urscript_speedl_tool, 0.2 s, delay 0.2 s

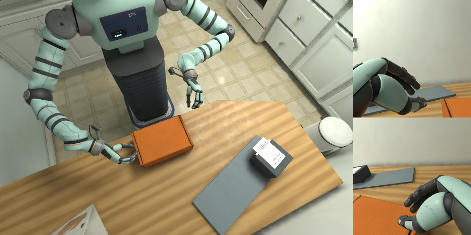R -166 675 145, 73 56 39, 45 3 -89, 15, tips 13 25 105, 18 53 105, 3 53 105. L 66 661 333, -19 56 -80, -66 53 53, 15, tips 13 -26 105, 18 -54 105, 4 -53 105. Base. Camera 1662, 0 92 39, 100 0 0

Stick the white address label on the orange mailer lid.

speedl(in_tool([0.000, 0.000, 0.000, 0.00, 0.00, 0.00]), a=5) # right
rq_move(207) # right
set_thumb([0.000, 0.000, 0.000]) # right
set_index([0.000, 0.000, 0.000]) # right
set_middle([0.000, 0.000, 0.000]) # right
speedl(in_tool([-0.125, -0.114, 0.067, 0.21, -0.41, 0.18]), a=5) # left
rq_move(161) # left
set_thumb([0.000, 0.000, 0.000]) # left
set_index([0.000, 0.000, 0.000]) # left
set_middle([0.000, 0.000, 0.000]) # left
set_base([0.000, 0.000, 0.00])
